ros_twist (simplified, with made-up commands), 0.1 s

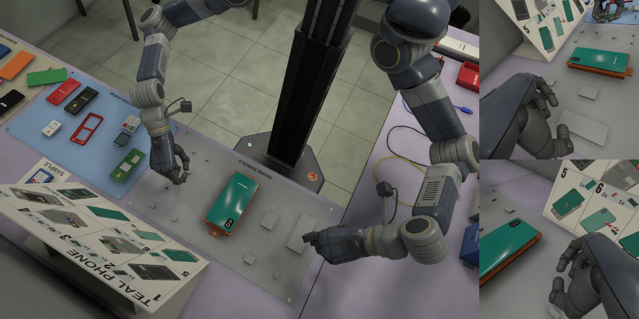R 480 -128 68, -16 44 -88, 94 34 0, 1, tips 17 35 107, 19 57 108, 7 44 70, -10 41 62, -21 40 56. L 460 252 117, -29 -29 -91, -71 71 0, 17, tips 17 -24 106, 17 -69 108, 6 -43 74, -10 -41 66, -21 -39 59. Base. Camera 774 166 880, -44 -21 -87, -50 86 5

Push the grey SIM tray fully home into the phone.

right_twist: {linear: {x: -0.054, y: -0.205, z: 0.106}, angular: {x: -0.16, y: -0.04, z: 0.95}}
right_gripper: {position: 0.027}
right_thumb: {thumb_x: 0.000, thumb_y: 0.000, thumb_z: 0.000}
right_index: {index_x: -0.013, index_y: 0.015, index_z: -0.003}
right_middle: {middle_x: 0.000, middle_y: 0.000, middle_z: 0.000}
right_ring: {ring_x: 0.000, ring_y: 0.000, ring_z: 0.000}
right_little: {little_x: 0.000, little_y: 0.000, little_z: 0.000}
left_twist: {linear: {x: -0.001, y: -0.003, z: 0.001}, angular: {x: 0.00, y: 0.00, z: 0.00}}
left_gripper: {position: 0.017}
left_thumb: {thumb_x: 0.000, thumb_y: 0.000, thumb_z: 0.000}
left_index: {index_x: 0.000, index_y: 0.000, index_z: 0.000}
left_middle: {middle_x: 0.000, middle_y: 0.000, middle_z: 0.000}
left_ring: {ring_x: 0.000, ring_y: 0.000, ring_z: 0.000}
left_little: {little_x: 0.000, little_y: 0.000, little_z: 0.000}
cmd_vel: {linear: {x: 0.000, y: 0.000}, angular: {z: 0.00}}
